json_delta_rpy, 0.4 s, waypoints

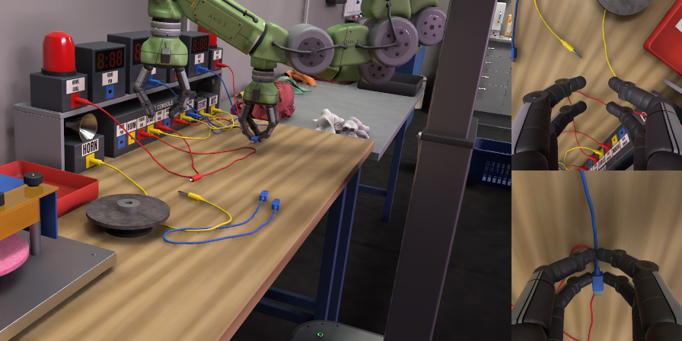R 371 -9 47, -1 -1 -100, -100 -3 1, 0, tips 18 -7 144, 18 6 143, -18 14 145, -18 -12 145. L 438 399 180, 0 0 -100, 87 50 0, 27, tips 19 22 147, 18 -21 146, -18 -21 146, -18 21 146. Base. Camera -148 1423 461, 32 -89 -32, -93 -37 9

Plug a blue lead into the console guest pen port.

{"right": {"position": {"x": 55.7, "y": 11.0, "z": 4.3}, "rotation": {"roll": 0.4, "pitch": -0.4, "yaw": -36.4}, "thumb": {"thumb_x": 0.0, "thumb_y": 13.8, "thumb_z": -7.2}, "index": {"index_x": 0.0, "index_y": -19.9, "index_z": -11.2}, "middle": {"middle_x": 0.0, "middle_y": -27.9, "middle_z": -14.0}, "ring": {"ring_x": 0.0, "ring_y": 27.3, "ring_z": -14.1}}, "left": {"position": {"x": -0.3, "y": -0.1, "z": 0.1}, "grip": 0.22, "thumb": {"thumb_x": 0.0, "thumb_y": 0.1, "thumb_z": -0.3}, "index": {"index_x": 0.0, "index_y": -0.8, "index_z": 0.3}, "middle": {"middle_x": 0.0, "middle_y": -0.2, "middle_z": 0.1}, "ring": {"ring_x": 0.0, "ring_y": 0.2, "ring_z": 0.0}}, "base": {"forward": 0.2, "left": 0.0, "turn_left": 0.0}}
